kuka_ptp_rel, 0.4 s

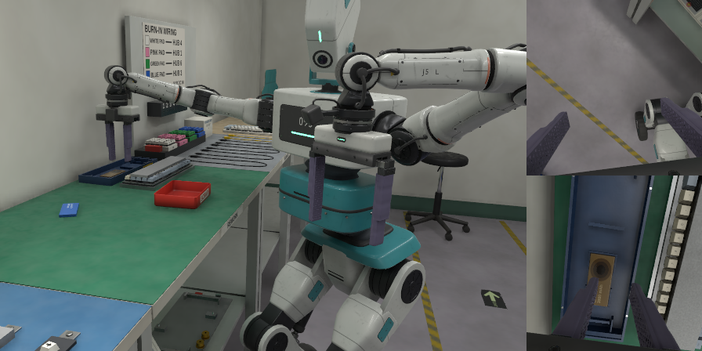R joints 95 85 -77 76 -93 107 -45, 377 -611 66, 0 1 -100, -59 81 1, 45. L joints -18 121 33 115 121 -87 38, 367 328 123, 0 0 -100, 0 -100 0, 128. Torso joints 205. Base. Camera 966 826 403, -62 -74 -25, -77 63 3

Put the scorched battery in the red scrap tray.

R: PTP_REL {A1 -2.09, A2 -2.98, A3 -0.96, A4 -5.85, A5 -0.69, A6 -3.35, A7 -2.85}
